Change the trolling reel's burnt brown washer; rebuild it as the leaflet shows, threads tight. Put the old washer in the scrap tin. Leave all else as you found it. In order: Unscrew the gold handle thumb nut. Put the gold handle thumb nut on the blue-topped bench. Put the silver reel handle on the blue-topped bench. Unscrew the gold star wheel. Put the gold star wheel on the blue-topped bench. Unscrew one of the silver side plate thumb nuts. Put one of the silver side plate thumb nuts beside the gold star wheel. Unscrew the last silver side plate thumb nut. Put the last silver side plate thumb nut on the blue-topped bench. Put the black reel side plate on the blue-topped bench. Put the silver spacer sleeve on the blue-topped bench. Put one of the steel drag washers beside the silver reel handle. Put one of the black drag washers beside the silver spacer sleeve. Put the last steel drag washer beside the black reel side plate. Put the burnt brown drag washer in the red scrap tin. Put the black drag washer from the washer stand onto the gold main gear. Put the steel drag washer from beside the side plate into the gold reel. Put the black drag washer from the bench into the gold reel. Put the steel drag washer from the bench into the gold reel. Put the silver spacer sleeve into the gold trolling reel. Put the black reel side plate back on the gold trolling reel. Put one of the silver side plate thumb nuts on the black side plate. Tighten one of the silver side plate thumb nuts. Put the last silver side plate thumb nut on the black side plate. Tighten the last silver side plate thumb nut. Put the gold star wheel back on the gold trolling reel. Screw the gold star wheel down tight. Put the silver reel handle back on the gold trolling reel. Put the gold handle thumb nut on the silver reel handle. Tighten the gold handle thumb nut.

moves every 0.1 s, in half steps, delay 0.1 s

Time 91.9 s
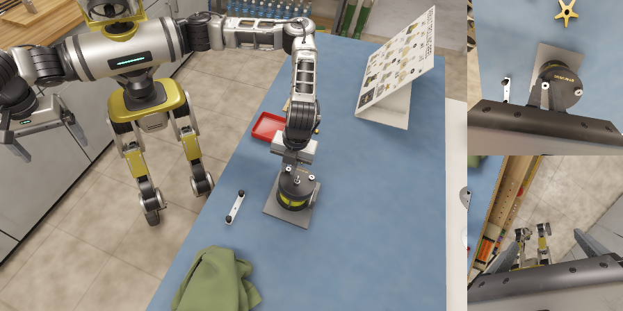C553 R398625351500600500407500464110e329581366 L536671366500600500592500461014e544609437

L502500502500500500510
L502500502500500500508
hold
L498500500
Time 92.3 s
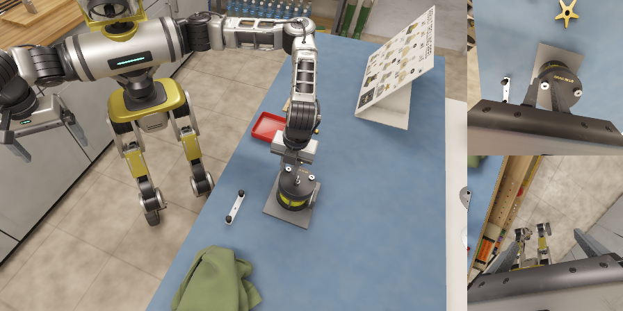C553 R398625351500600500407500464110e329581366 L536671366500600500592500462022e545609437

L498500498500510500500
L498500498500548500500
L500500500500590500500
L500500502500608500500e500500500
